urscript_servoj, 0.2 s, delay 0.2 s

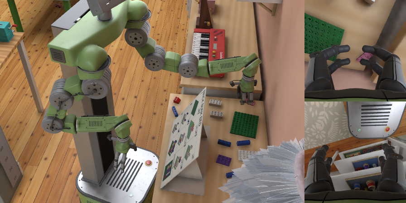R joints -22 -65 28 128 36 -112 -31, 159 -166 648, 0 0 -100, 0 100 0, 126, tips 18 -74 147, 18 74 147, -18 74 147, -18 -74 147. L joints 15 30 37 38 131 134 52, 618 342 772, 0 0 -100, -45 89 0, 26, tips 18 22 131, 18 -19 131, -18 -20 131, -18 20 131. Torso joints 569. Base. Camera 767 -1161 2109, -30 67 -68, 92 40 -2
servoj([-0.3925, -1.1313, 0.4954, 2.2374, 0.6326, -1.9482, -0.5434]) # right
rq_move(0) # right
set_thumb([0.018, -0.074, 0.147]) # right
set_index([0.018, 0.074, 0.147]) # right
set_middle([-0.018, 0.074, 0.147]) # right
set_ring([-0.018, -0.074, 0.147]) # right
servoj([0.2634, 0.5216, 0.6505, 0.6706, 2.2805, 2.3348, 0.9065]) # left
rq_move(203) # left
set_thumb([0.018, 0.022, 0.131]) # left
set_index([0.018, -0.019, 0.131]) # left
set_middle([-0.018, -0.020, 0.131]) # left
set_ring([-0.018, 0.020, 0.131]) # left
set_torso([0.569])
set_base([0.000, 0.000, 0.0000])

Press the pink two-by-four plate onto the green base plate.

servoj([0.2650, 0.6431, 0.4693, 0.7162, 2.2928, 2.3161, 1.4902]) # left
rq_move(229) # left
set_thumb([0.018, 0.016, 0.131]) # left
set_index([0.018, -0.012, 0.131]) # left
set_middle([-0.018, -0.012, 0.131]) # left
set_ring([-0.018, 0.012, 0.131]) # left
set_base([0.000, 0.000, -0.0001])
